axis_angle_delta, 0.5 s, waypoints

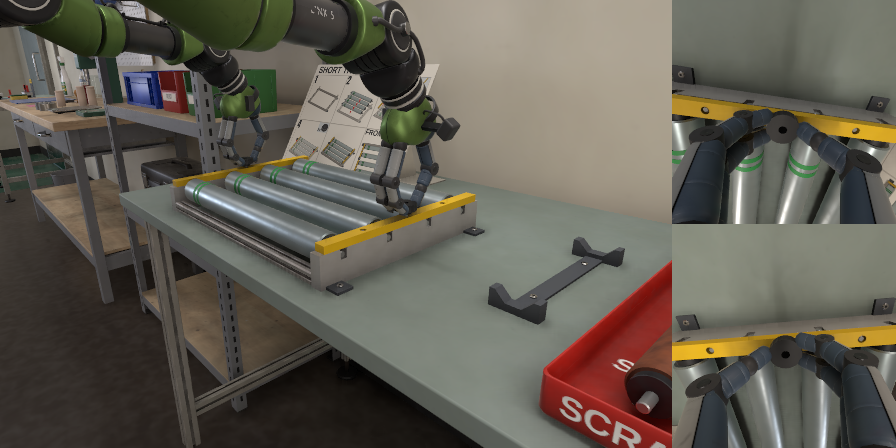R 527 -128 904, -1 0 -100, -100 0 1, 24, tips 0 -21 144, 12 20 146, -12 20 145. L 530 340 904, 0 0 -100, 100 5 0, 23, tips 0 21 144, 12 -20 146, -12 -19 146. Base. Camera 16 -572 1111, 61 72 -34, 76 -65 -3

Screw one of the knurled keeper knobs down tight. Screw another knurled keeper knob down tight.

right position: -0.1 0.0 0.0; rotation: 0.00 0.01 -1.00 41.5; gripper: 0.9; thumb: 0.0 2.8 -1.3; index: 0.0 -2.3 -0.9; middle: 0.0 -2.2 -0.8
left position: 0.0 0.0 0.0; rotation: -0.01 0.00 -1.00 40.9; gripper: 0.8; thumb: 0.0 -2.5 -1.1; index: 0.0 2.0 -0.8; middle: 0.0 2.0 -0.8
base: 0.0 0.0 0.0
